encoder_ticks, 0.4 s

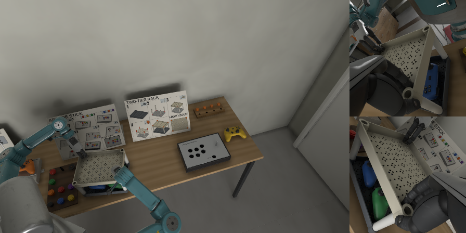R joints 69 38 -52 125 67 -82 18, 440 -72 167, -1 1 -100, 55 84 0, 16, tips 16 31 124, 20 62 125, 4 61 125. L joints 83 48 -62 87 112 -92 -68, 491 220 168, -1 1 -100, 32 95 0, 16, tips 15 -31 124, 21 -62 126, 4 -61 125. Torso joints 238. Base. Camera 117 -545 1207, 61 26 -75, 36 -93 -3
2835,2475,1456,3472,2810,1118,2253,16,16,31,124,20,62,125,4,61,125,2997,2589,1343,3041,3328,999,1276,16,15,-31,124,21,-62,126,4,-61,125,238,0,0,2048

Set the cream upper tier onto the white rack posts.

2827,2477,1452,3470,2803,1124,2248,1,17,53,115,21,48,120,5,54,122,2987,2589,1341,3040,3322,1006,1270,1,19,-57,114,20,-42,118,5,-52,122,238,0,0,2048
